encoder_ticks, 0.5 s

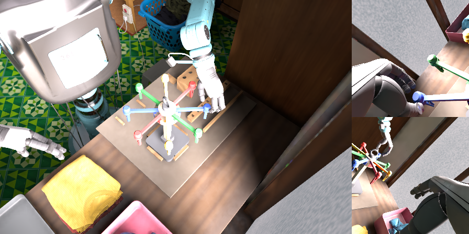R joints 59 86 -33 124 101 -50 -3, 447 -282 353, 26 22 -94, 72 61 34, 96, tips 15 -12 123, 21 106 124, 4 106 125. L joints 101 41 -86 95 66 -71 51, 596 182 276, 0 0 -100, -99 12 0, 33, tips 15 -23 124, 21 -71 125, 4 -71 125. Torso joints 321. Base. Camera 879 -238 991, -37 37 -85, 68 73 2
2714,3029,1669,3459,3197,1481,2017,96,15,-12,123,21,106,124,4,106,125,3194,2513,1065,3125,2794,1239,2624,33,15,-23,124,21,-71,125,4,-71,125,321,0,0,2048

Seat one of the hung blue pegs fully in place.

2715,3029,1670,3459,3198,1479,2017,96,15,-12,123,21,106,124,4,106,125,3254,2661,1096,3310,2906,1211,2537,50,16,-14,124,21,-80,125,4,-79,125,320,0,0,2048
